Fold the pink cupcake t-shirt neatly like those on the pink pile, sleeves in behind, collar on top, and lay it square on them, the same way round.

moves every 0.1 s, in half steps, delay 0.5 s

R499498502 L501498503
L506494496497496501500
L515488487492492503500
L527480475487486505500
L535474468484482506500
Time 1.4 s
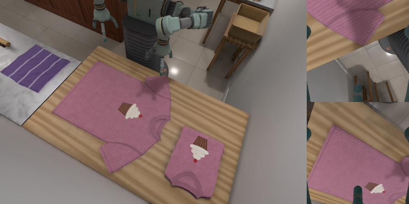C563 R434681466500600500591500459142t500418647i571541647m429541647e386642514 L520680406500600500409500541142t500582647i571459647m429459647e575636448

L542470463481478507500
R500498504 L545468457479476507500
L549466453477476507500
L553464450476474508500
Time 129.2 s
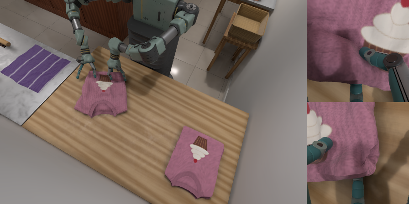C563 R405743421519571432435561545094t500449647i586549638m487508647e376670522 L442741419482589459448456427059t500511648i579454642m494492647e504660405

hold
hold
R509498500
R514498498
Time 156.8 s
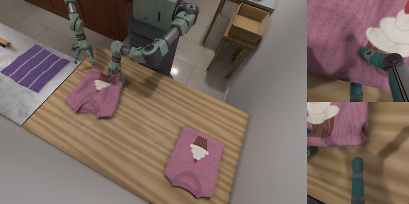C563 R402729442521585451451552570126t500395634i588551635m495503645e376657536 L442742415475588460432455442059t500511648i579454642m493492647e509660402

Ri485491505m485508503
Ri485491503m485509502
Rt500500501i485491503m485509501
Ri485491502m485509500
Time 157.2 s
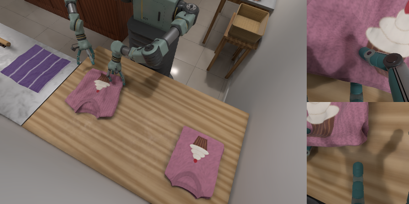C563 R402729442521585451451552570123t500396634i571541646m480512650e376657536 L442742415475588460432455442059t500511648i579454642m493492647e509660402

Rt500499500i485491501m484509499
Rt500499499i485491500m484509498
Ri485491499m484509497
Ri485492498m485509496
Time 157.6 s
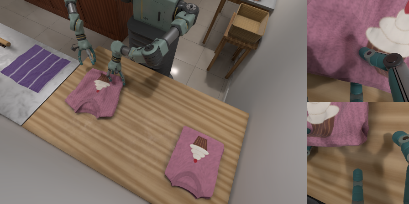C563 R402729442521585451451552570122t500396634i555532651m465520653e376657536 L442742415475588460432455443059t500511648i579454642m493492647e509660402

Ri485492497m485509495
Rt500501500i485492496m485509494
R495498497501500498500i486492495m485508493
R484500492503500495500i487492495m486508492e497496488
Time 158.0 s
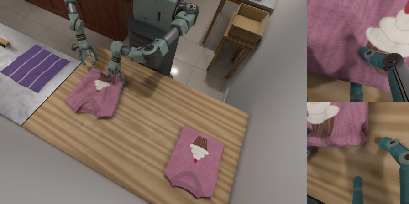C563 R402729442521585451451552570123t500395634i537521652m447531652e376657536 L442742415475588460432455443059t500511648i579454642m493492647e509660402

R470500488503498488500i488493495m486508491e497494479
R460500481503498484500t500501501i490494496m488507492
R453502477503498479500i490494496
R449504473502498477500
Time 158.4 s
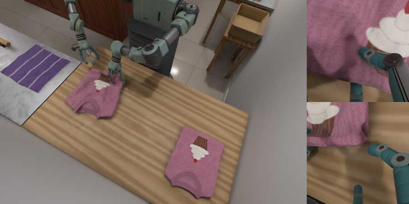C563 R402729442521585451451552570123t500396634i518511648m427542645e375657536 L442742415475588460432455443059t500511648i579454642m493492647e509660402

R447506472503498475500t500499500
R449506468504496473500
R455506465504496473500
R465508463503496470500
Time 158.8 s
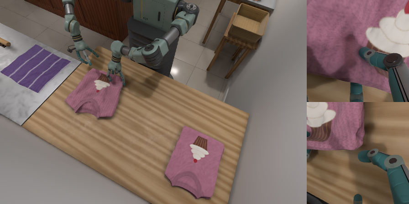C563 R397729440527584453454554571125t500396634i507504644m413550637e375656534 L442742415475588460432455443059t500511648i579454642m493492647e509660402

R472510462503498470500
R477512465501498470500
R481512466502498472500
R483512470501496474500
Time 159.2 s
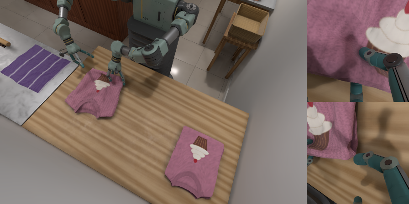C563 R388731434541580456462559572123t500396634i501500641m411551636e375659526 L442742415475588460432455443059t500511648i579454642m493492647e509660402

R486514473501496476500
R489512477500498478500
R493510483500498482500
R497506488501498485500
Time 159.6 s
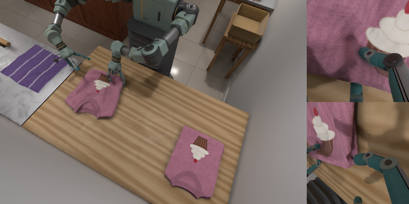C563 R384733429553574458470563572122t500396634i501500641m411551636e375663517 L442742415475588460432455443059t500511648i579454642m493492647e509660402

R499504493
hold
hold
hold
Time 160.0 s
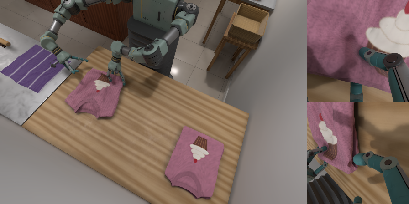C563 R381735424564566460478566572122t500396634i501500641m411551636e378669506 L442742415475588460432455442059t500511648i579454642m493492647e509660402

hold
hold
hold
R506494501
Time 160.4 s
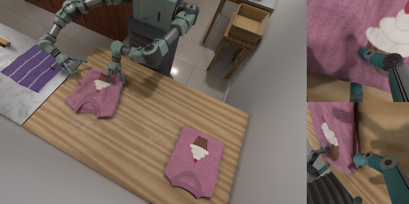C563 R380736423568562460481567572122t500396634i501500641m411551636e380672499 L442742415475588460432455443059t500511648i579454642m493492647e509660402

R508494502
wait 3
R507502503
R512508503
R515514505
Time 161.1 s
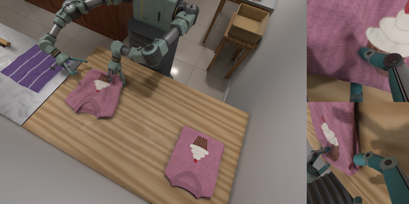C563 R381736423568562461481567572122t500396634i501500641m411551636e380672499 L442742415475588460432455443059t500511648i579454642m493492647e509660402

R520518505
R522518506
R524518505
R525516503
R528514502
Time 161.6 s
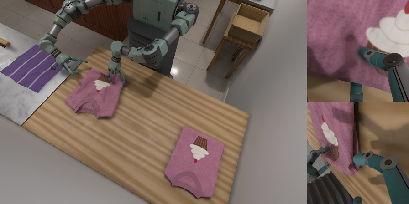C563 R382737423567562460481567572122t500396634i501500641m411551636e380673500 L442742415475588460432455443059t500511648i579454642m493492647e509660402

R530512501
R533508500
R536506500
R537504498
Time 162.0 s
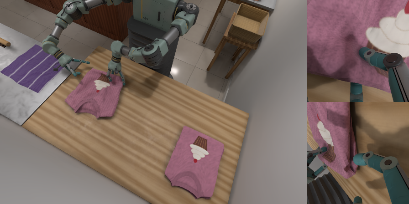C563 R384741424568562461481567572122t500396634i501500641m411551636e380674501 L442742415475588460432455443059t500511648i579454642m493492647e509660402

R537504498
R537502498
R537500498
R537496498
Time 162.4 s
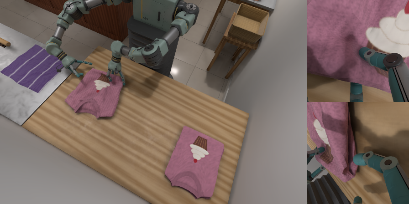C563 R389743424567562461481567572122t500396634i501500641m411551636e380675503 L442742415475588460432455443059t500511648i579454642m493492647e509660402

R535496497
R533496496
R531496495
R529494494
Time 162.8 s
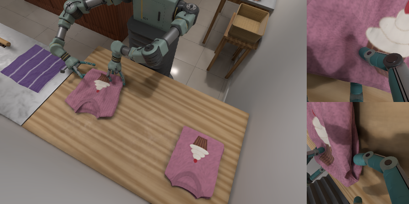C563 R394744423567562461481567572122t500396634i501500641m411551636e380675505 L442742415475588460432455442059t500511648i579454642m493492647e509660402

R527494495e500496491
R524494496
hold
R511496501
